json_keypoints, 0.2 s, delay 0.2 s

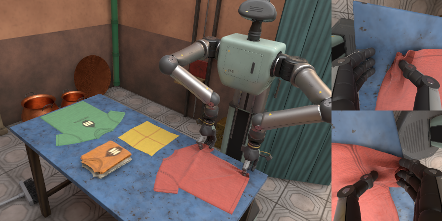R 310 -50 821, 3 -1 -100, -97 24 -3, 37, tips 0 -26 144, 23 32 146, 0 28 146, -23 27 146. L 333 218 819, 3 0 -100, 100 8 3, 46, tips 0 33 145, 23 -31 147, 0 -31 147, -23 -31 147. Base. Camera 1434 511 1716, -70 -53 -48, -63 77 6
{"right": {"points": [306.4, -49.2, 940.9, 337.8, -56.9, 821.9, 282.8, -43.5, 820.0], "thumb": [0.0, -26.2, 144.3], "index": [23.0, 32.4, 146.5], "middle": [0.0, 28.1, 146.2], "ring": [-23.0, 26.9, 146.2]}, "left": {"points": [329.6, 218.2, 939.4, 365.9, 220.8, 820.4, 299.8, 215.8, 818.6], "thumb": [0.0, 33.2, 144.7], "index": [23.0, -30.7, 146.5], "middle": [0.0, -30.8, 146.8], "ring": [-23.0, -30.7, 147.0]}, "base": [0.0, 0.0, 0.000]}

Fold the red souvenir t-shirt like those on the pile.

{"right": {"points": [299.1, -47.5, 942.2, 328.6, -54.8, 823.2, 277.5, -42.3, 821.4], "thumb": [0.0, -24.4, 144.1], "index": [23.0, 30.3, 146.5], "middle": [0.0, 26.3, 146.2], "ring": [-23.0, 25.2, 146.3]}, "left": {"points": [320.5, 218.6, 941.5, 356.8, 221.2, 822.4, 290.6, 216.1, 820.7], "thumb": [0.0, 32.6, 144.6], "index": [23.0, -30.8, 146.5], "middle": [0.0, -30.1, 146.8], "ring": [-23.0, -30.9, 147.0]}}
